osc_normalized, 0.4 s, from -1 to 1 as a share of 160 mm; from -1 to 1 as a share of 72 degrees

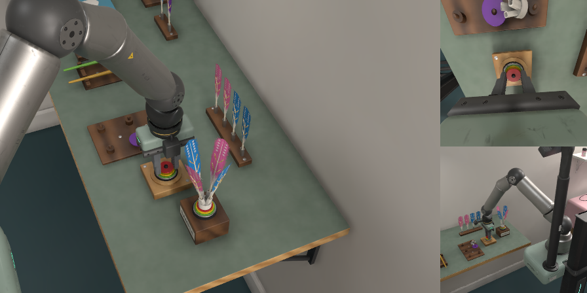R 482 269 870, 0 0 -100, 100 2 0, 30. Camera 222 -488 1873, 30 58 -76, 92 -40 5

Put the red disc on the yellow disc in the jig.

[0.003, 0.000, -0.007, 0.000, 0.000, 0.000, 0.11]
